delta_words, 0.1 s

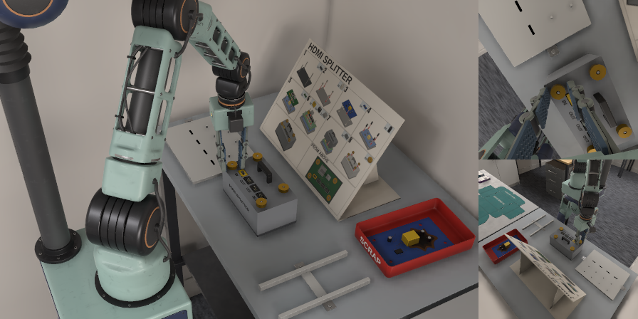R -20 1012 1202, 0 100 1, 97 0 24, 34. Base. Camera 1970, 0 64 77, 100 0 0

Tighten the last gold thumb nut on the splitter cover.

R up 7 open 6 B500500500
